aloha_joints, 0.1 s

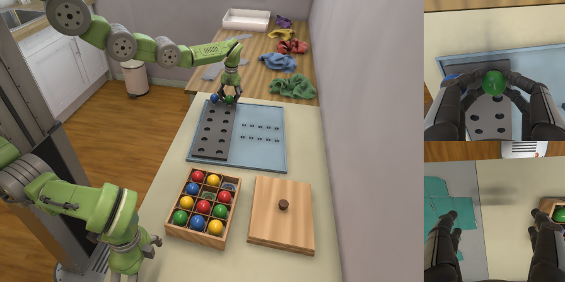R joints 14 -19 68 65 117 151 13, 459 -292 148, 0 0 -100, 0 100 0, 126, tips 18 -74 147, 18 74 147, -18 74 147, -18 -74 147. L joints 43 47 8 33 146 106 -80, 509 594 62, -1 0 -100, 100 -6 -1, 27, tips 18 21 146, 18 -22 146, -18 -22 146, -18 21 146. Torso joints 804. Base. Camera 679 -495 784, -17 72 -67, 97 23 0
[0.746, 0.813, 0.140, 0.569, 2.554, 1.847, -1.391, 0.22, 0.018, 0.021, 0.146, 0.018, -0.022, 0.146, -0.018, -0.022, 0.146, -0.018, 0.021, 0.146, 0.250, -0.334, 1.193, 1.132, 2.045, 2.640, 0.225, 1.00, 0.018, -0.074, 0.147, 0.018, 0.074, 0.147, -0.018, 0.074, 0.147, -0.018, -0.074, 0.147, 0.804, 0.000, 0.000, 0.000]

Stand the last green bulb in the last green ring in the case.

[0.746, 0.807, 0.146, 0.574, 2.551, 1.854, -1.394, 0.10, 0.018, 0.015, 0.144, 0.018, -0.014, 0.143, -0.018, -0.012, 0.143, -0.018, 0.012, 0.143, 0.250, -0.335, 1.193, 1.133, 2.045, 2.640, 0.224, 1.00, 0.018, -0.074, 0.147, 0.018, 0.074, 0.147, -0.018, 0.074, 0.147, -0.018, -0.074, 0.147, 0.804, 0.000, 0.000, 0.000]
